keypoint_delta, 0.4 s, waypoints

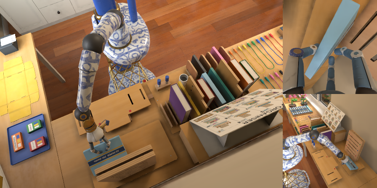R -297 1038 167, 22 82 -52, 32 -57 -76, 35, tips 0 -36 147, 14 14 142, -14 14 143. Base. Camera 1129, -8 90 42, 100 9 0

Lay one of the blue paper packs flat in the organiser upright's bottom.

R497519507493516521511480475t500490499i519505504m482506504 B500500500
